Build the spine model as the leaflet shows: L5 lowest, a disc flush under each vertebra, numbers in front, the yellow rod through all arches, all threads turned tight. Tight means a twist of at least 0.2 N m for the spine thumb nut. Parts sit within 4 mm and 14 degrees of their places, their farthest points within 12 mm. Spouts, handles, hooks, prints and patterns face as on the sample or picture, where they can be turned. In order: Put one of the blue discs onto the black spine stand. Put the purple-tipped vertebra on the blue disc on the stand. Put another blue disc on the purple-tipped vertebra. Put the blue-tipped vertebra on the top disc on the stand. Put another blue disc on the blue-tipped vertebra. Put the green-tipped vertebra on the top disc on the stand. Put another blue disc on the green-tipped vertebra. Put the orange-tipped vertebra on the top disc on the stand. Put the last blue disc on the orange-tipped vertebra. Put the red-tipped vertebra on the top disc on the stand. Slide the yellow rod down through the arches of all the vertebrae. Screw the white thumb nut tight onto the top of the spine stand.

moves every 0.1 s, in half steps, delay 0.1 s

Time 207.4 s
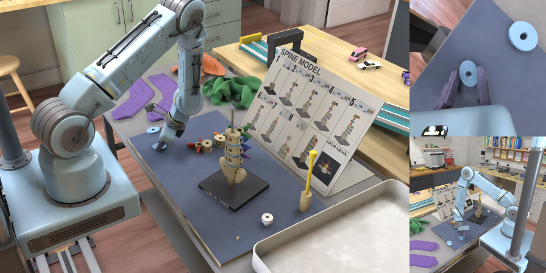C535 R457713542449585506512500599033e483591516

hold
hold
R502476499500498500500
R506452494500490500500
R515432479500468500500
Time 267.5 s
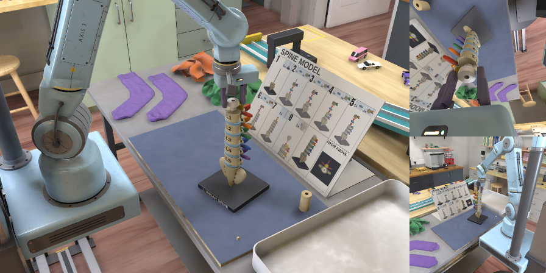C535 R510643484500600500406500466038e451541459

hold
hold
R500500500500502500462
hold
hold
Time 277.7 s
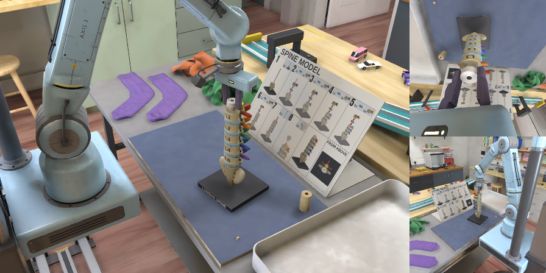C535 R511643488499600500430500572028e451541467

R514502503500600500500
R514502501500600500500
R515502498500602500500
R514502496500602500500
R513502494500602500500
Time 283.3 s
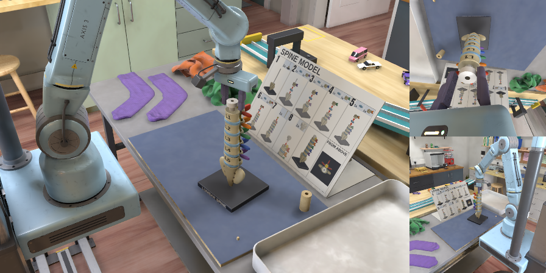C535 R510643487499600500416500554038e451541466

R498500485502402499500
R501500486502404499500
R504500488500424500500
R506500494500448500500
R503500498500474500500
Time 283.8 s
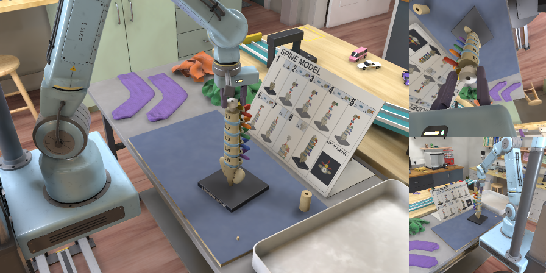C535 R510643484500600500405499470038e451541461

hold
hold
R500500500500500500462
hold
hold
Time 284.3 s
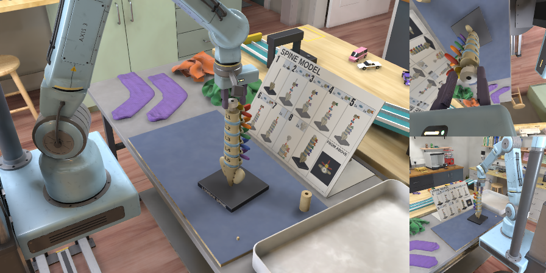C535 R511643484499600500409499459036e452541461

hold
hold
hold
hold
hold
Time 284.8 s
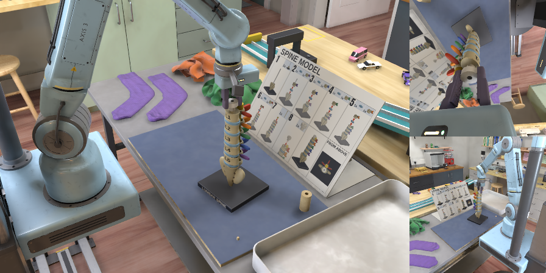C535 R511643484500600500409499459027e452541461

R501502502500518500500
R500502504500540500500
R500502507500566500500
R502502511500590500500
R503502512500600500500
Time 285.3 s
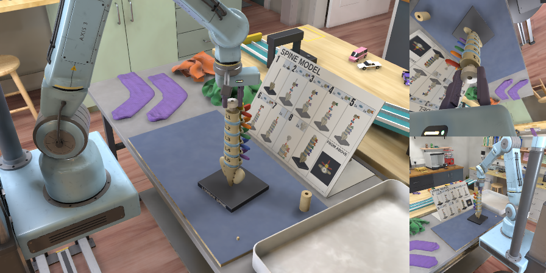C535 R511643485499600500400499495026e452541462

R505502511500600500500
R508502509500602500500
R510502508500604500500
R511502507500604500500
R513502506500602500500
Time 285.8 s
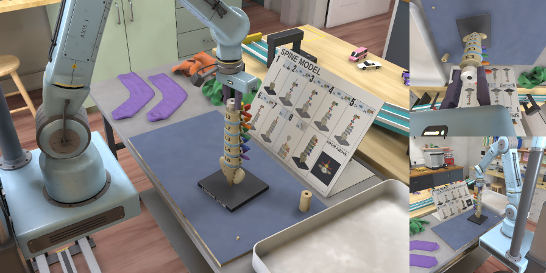C535 R512643488500600500438500578026e451542467

R514502503500600500500
R514502501500602500500
R513502499500602500500
R514502496500602500500
R513502494500600500500
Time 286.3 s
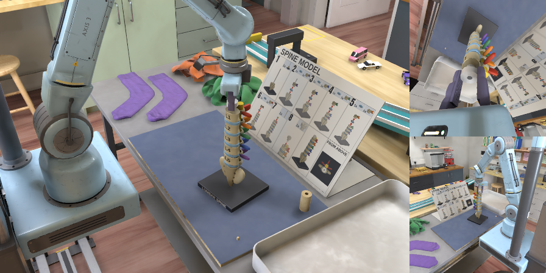C535 R515644488500600500527500596026e452543472

R512502493500602500500
R510502489500602500500
R509502488500602500500
R506502487501602502500
R504502488501602502500
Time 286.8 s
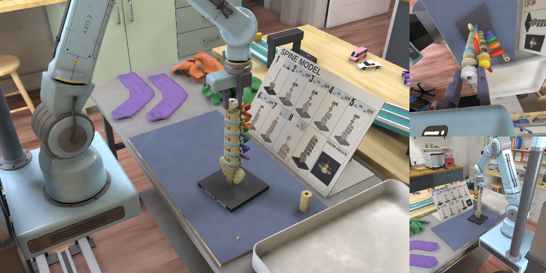C535 R517644486500600499594500535026e452544477

R502504487500602500500
R500504488500602500500
R497502488501600502500
R495502489501602502500
R492504491500604500500
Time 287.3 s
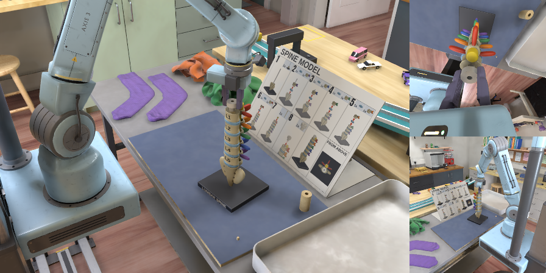C535 R517644483500600499583500444027e451545482

R491504494500602500500
R491502494501600502500
R491502496500598500500
R492502498500576500500
R494502499500552500500
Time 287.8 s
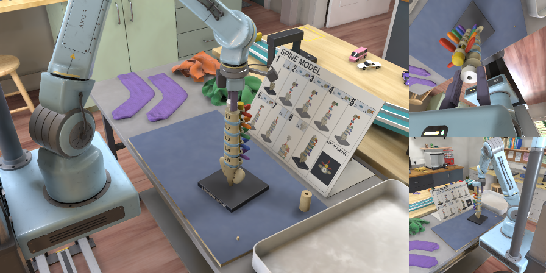C535 R514644482499600499506499400026e448546490

R497502499500528500500
hold
hold
R502502499500500500511
hold
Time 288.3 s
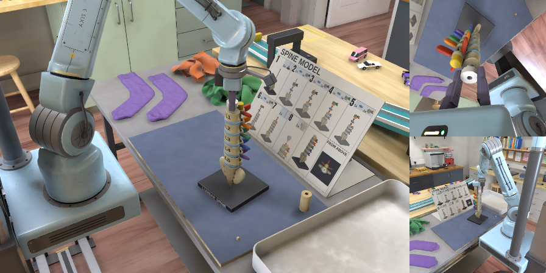C535 R514644482499600499489499401026e447547493

hold
hold
hold
R499500498
R500498496500498500500
R501498494500482500500
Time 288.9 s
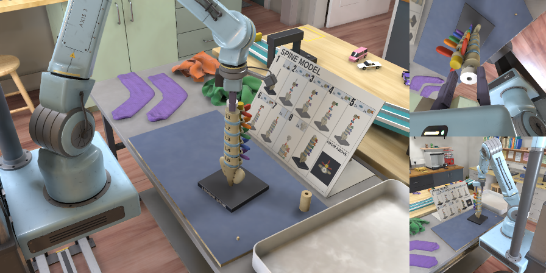C535 R514644481499600499489499401038e447547493

R505500497500462500500
R511500498500436500500
R514500503502412499500
R513500506502400499500
R511500507500400500500
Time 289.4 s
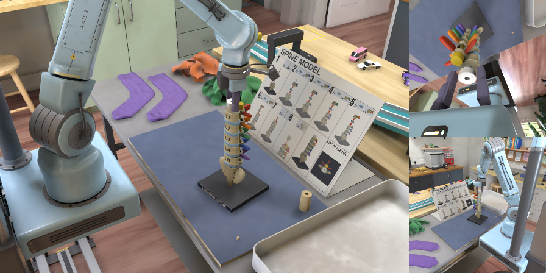C535 R516644481500600499535499406038e449546488

R511500510500400500500
R510500513500400500500
R506500513500400500500
R504500514500400500500
R502500515500400500500
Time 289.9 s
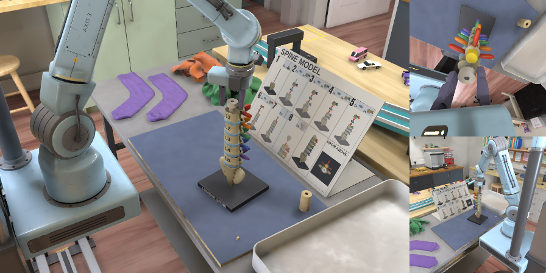C535 R518644484500600500596500473038e452545481

R499500514500400500500
R494500513500400500500
R491500512500400500500
R491500512500400500500
R489500509500402500500
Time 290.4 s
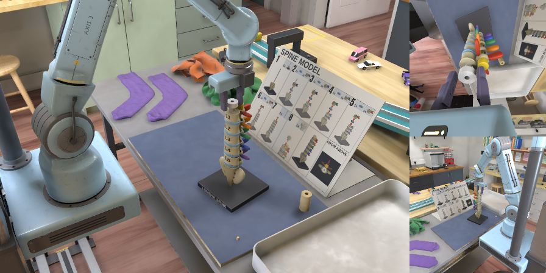C535 R517644487500600500577500563038e453544476

R487500506500400500500
R486500504500400500500
R485500502500398500500
R486500499500400500500
R486500497500400500500
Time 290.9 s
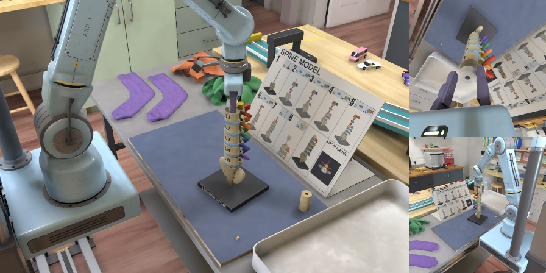C535 R514644489499600500494500600038e452543471

R487500494500400500500
R488500491500400500500
R491500489500400500500
R493500488500400500500
R493500485502400499500
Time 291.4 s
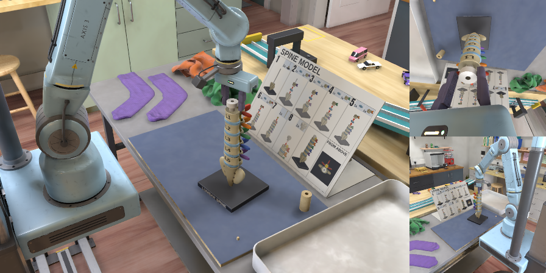C535 R511644487499600499416500554038e451541466

R498500485502402499500
R502500485500404500500
R504500491500424500500
R504500495500448500500
R503500498500476500500
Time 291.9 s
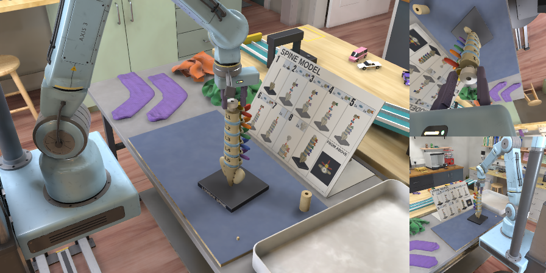C535 R510644484499600500405499470038e452541461

R503500501500492500500
hold
hold
R502500499500502500462
hold
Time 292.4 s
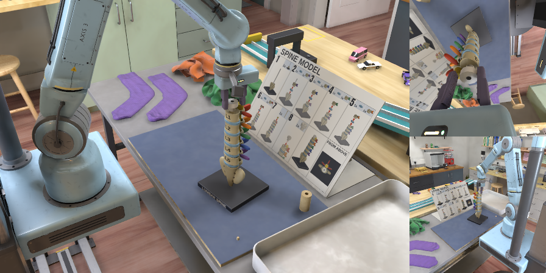C535 R511644484499600499409499459038e452541461

hold
hold
hold
hold
R502500499
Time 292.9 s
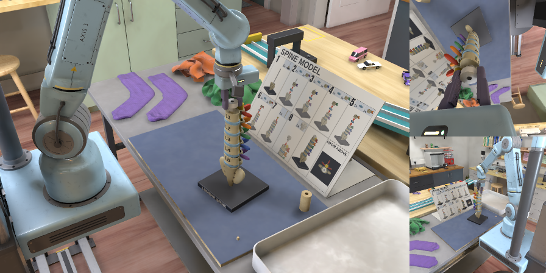C535 R511644484499600499409499459028e452541461

hold
hold
R501500502500518500500
R500502504500540500500
R501502509500566500500
R502502511500588500500
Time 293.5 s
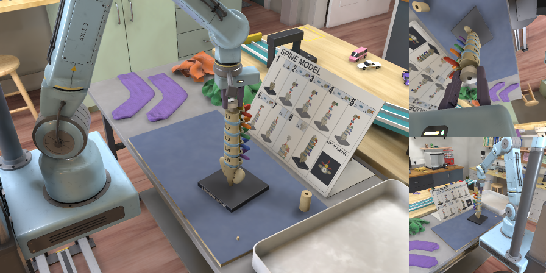C535 R510644484499600500402499478028e452541461

R505502511499598498500
R506502510499602498500
R509502511500602500500
R511502510500602500500
R511502507500602500500
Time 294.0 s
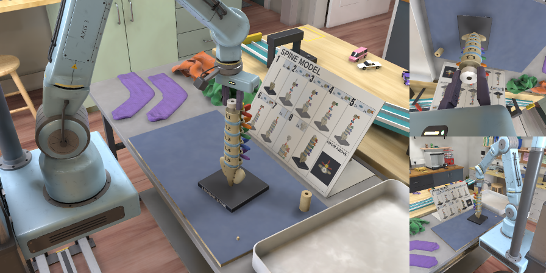C535 R511644487499600500424499565028e452542466

R513504506500600500500
R514504503498600501500
R513506502498600501500
R513508499500600500500
R515508498500602500500
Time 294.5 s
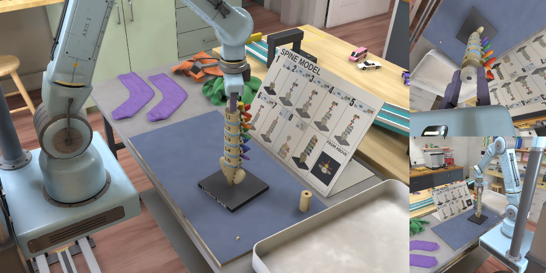C535 R514644488500600500506500600028e452543471

R513510494500602500500
R512510493500596500500
R509512495498576501500
R507512496498556501500
R504510495500546500500
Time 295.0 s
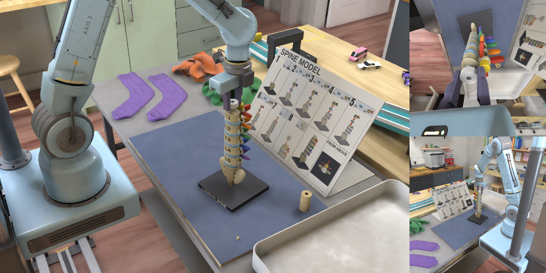C535 R517644487499600499577501563028e453544476

R504510495500546500500
R504510495500548500500
R504510495500544500500
R502510496500528500500
hold
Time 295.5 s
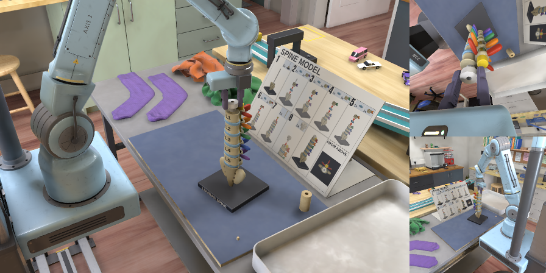C535 R517644486499600499596501528028e453544478

hold
R501510497500522500500
R501510494500542500500
R501510494500548500500
R501510494500548500500
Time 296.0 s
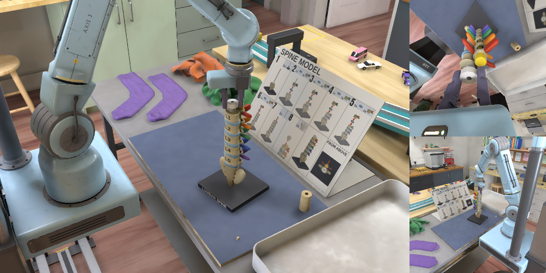C535 R518644485499600499600501507028e453544479

R501510494500550500500
R500510493500550500500
R499510494500550500500
R499510494500546500500
R500510496500530500500
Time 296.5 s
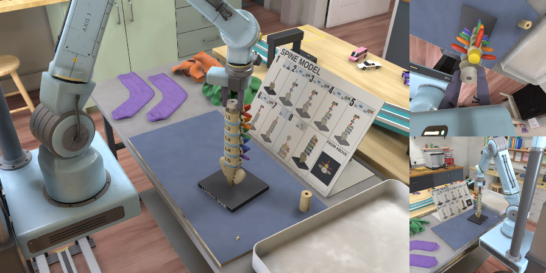C535 R517644483499600500593500463028e452545482

R500510500500512500500
R500510500
hold
R500510500500506500500
R499510498500522500500
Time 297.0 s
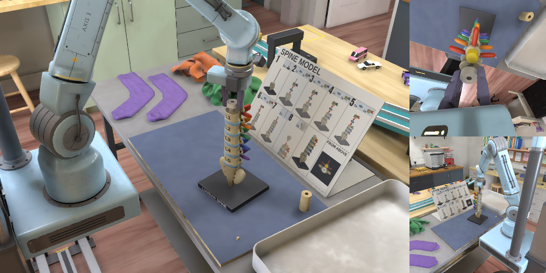C535 R517644483499600500589500455028e451545483

R498510497500540500500
R497510495500550500500
R497510495500552500500
R495510496500550500500
R496510498500552500500
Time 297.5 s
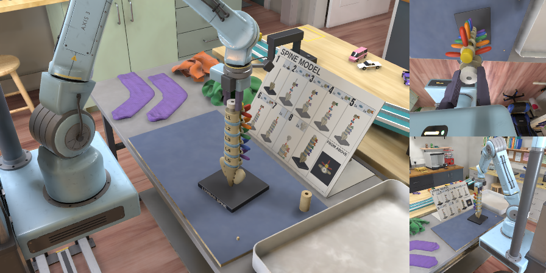C535 R516644482500600500567500426028e451545485

R496510498498552501500
R496510498498548501500
R497510499500532500500
R500510500500514500500
R500510500
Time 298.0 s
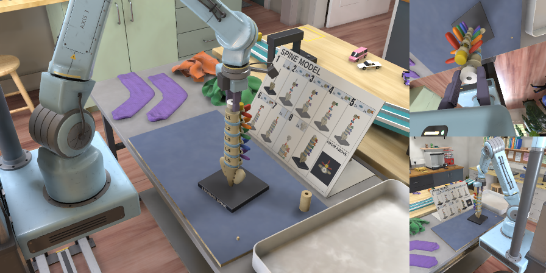C535 R515644481500600500537500407028e449546489

hold
R500510500498508501500
R497510499498524501500
R496510500500542500500
R494510499500550500500
R494510501498552501500
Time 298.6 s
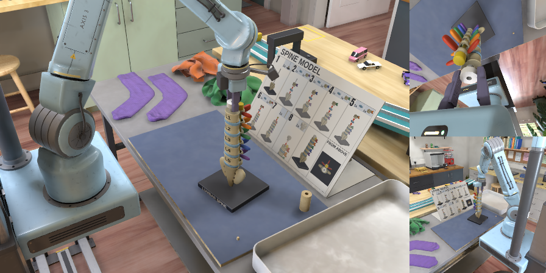C535 R515644481500600500523500403028e449546490

R494510501498552501500e498508520
R494510501500552500500e497512530
R492510502500552500500e495522553
R493508504498548501500e495530564
R497508502498530501500e498524546
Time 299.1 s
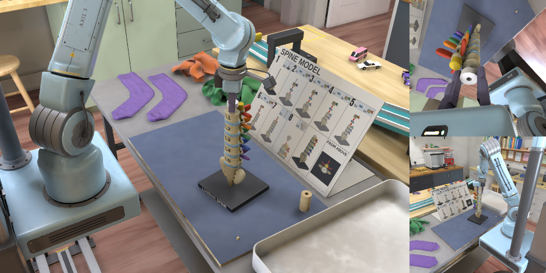C535 R513644481500600500478500402028e447549497

hold
hold
R500502500498504501511
R500500500e499506514
R499498498500502500500e499508517
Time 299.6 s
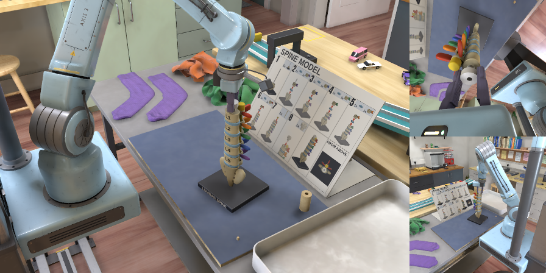C535 R513644481500600499466499406029e446552503

R500498496500498500500e500506512
R501498494500482500500e502498496
R504498495500464500500
R508500498500444500500
R512502500500426500500
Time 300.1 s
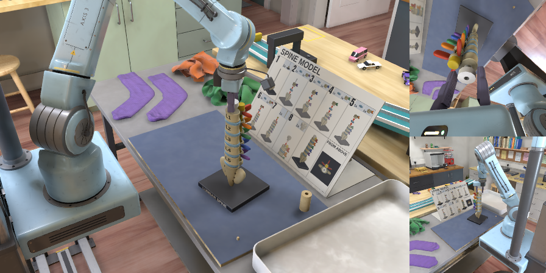C535 R513644480499600499478499402038e446552503

R513500502500418500500e513482452
R513500502500418500500e512482450
R512500504500418500500
R511500507501418502500
R509500511501418502500
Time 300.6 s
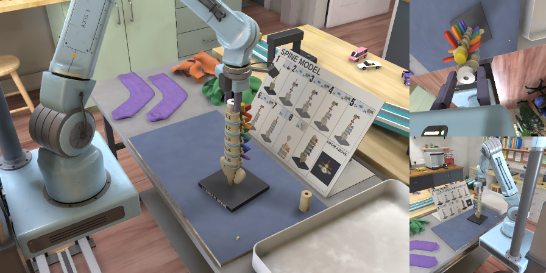C535 R516644481500600499551499414038e449547492

R506500510502420499500
R504500510500434500500
R500500507500454500500
R500500504500476500500
R498500501
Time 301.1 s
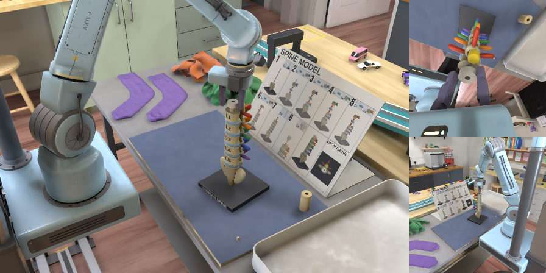C535 R518644483499600499593500462038e451546486

hold
hold
R500500500500500500462
hold
hold
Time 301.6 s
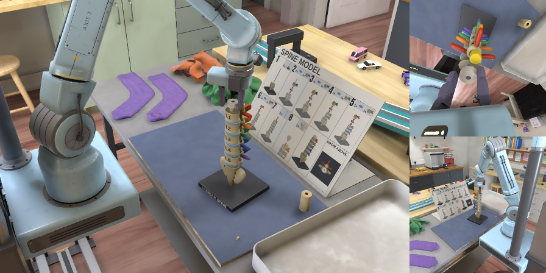C535 R518644484499600499594500466034e451546486

hold
hold
hold
hold
hold
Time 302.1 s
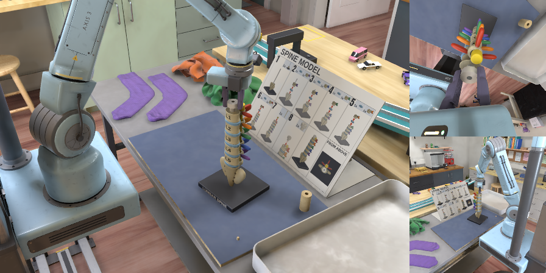C535 R517644484499600499594500466027e451546486

R501504497500520500500
R498510497500542500500
R495510496500552500500
R493510497500552500500
R493510497500554500500
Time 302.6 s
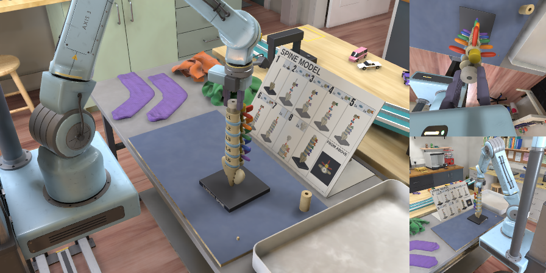C535 R517644483500600500582500442026e451546487

R493510497500554500500
R495510496498554501500
R495510496498550501500
R496510498500534500500
hold
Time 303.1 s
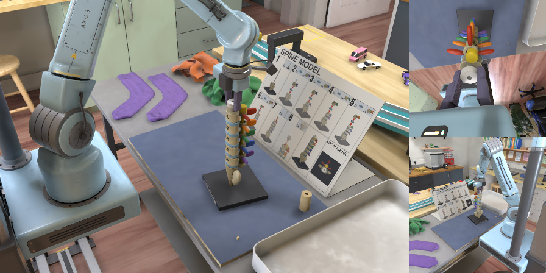C535 R516644482500600500550500413026e449547492

hold
R500506500498504501540
R500502500498504501540
R501500497500504500540
R502494496500502500539
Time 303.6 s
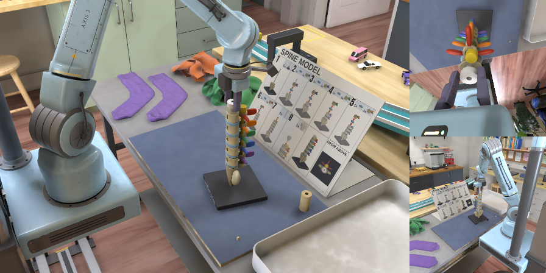C535 R516644482499600499547500412039e449547492

R502480496
R501464497
R495442496
R490426495
R479420489
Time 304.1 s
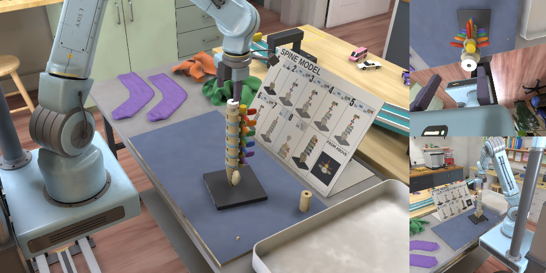C535 R515634481499600499547500411072e445545489

R469426484
R473446483
R482464490
R492484495
hold
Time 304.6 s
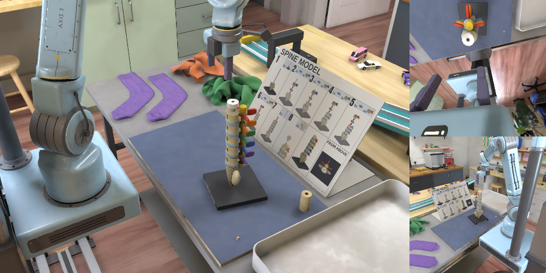C535 R510619478500600499547500412072e434538477

hold
hold
hold
hold
hold
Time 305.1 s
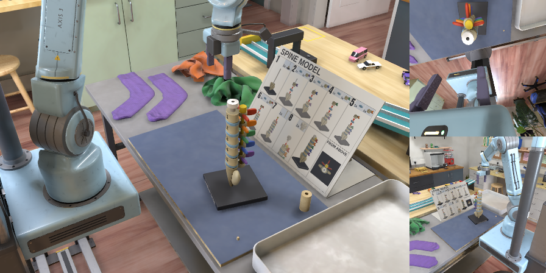C535 R510619477499600499546500411072e434538476

hold
hold
hold
hold
hold
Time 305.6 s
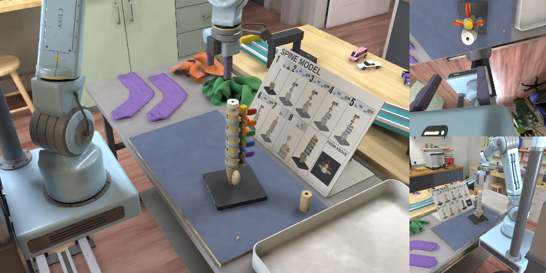C535 R510619477499600499547500411072e434538476

done
